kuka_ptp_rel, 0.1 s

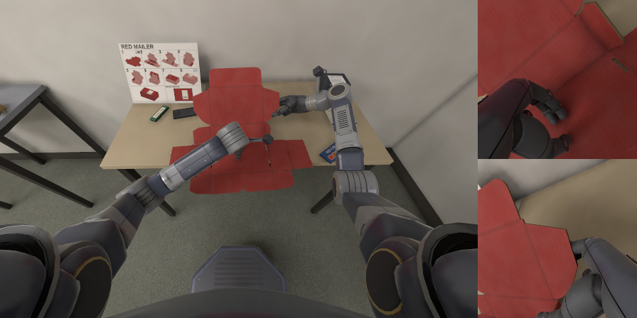R joints 22 56 -21 48 70 -78 25, 657 -138 867, -20 89 -40, 93 4 -36, 70, tips 15 5 125, 24 89 125, 6 90 125, -10 40 66, -21 39 59. L joints 11 46 -65 92 13 -92 59, 507 2 778, -3 -1 -100, -100 -4 3, 20, tips 15 -29 124, 24 -64 125, 6 -65 125, -10 -40 66, -21 -39 59. Torso joints 467. Base. Head 0 55. Camera 103 -1 1318, 57 0 -82, 0 -100 0

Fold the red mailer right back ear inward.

R: PTP_REL {A1 1.17, A2 -2.12, A3 0.21, A4 4.53, A5 0.05, A6 -0.23, A7 -1.67}
L: GRIP(28.2)
